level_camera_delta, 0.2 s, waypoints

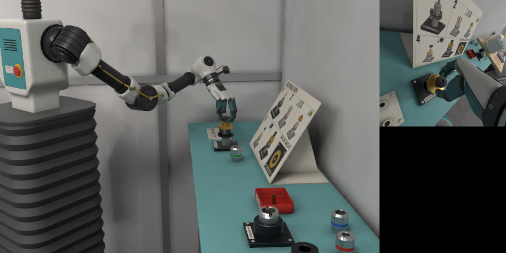R 133 453 1763, 0 100 1, 63 0 -77, 38, tips 14 20 124, 24 74 126, 6 73 125, -10 42 58, -23 42 52. Base. Camera 578, 0 27 96, 100 2 0

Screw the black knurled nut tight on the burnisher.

R499499498499444499501t500500500i500500500m500500500r500499505l502497503 B500500500
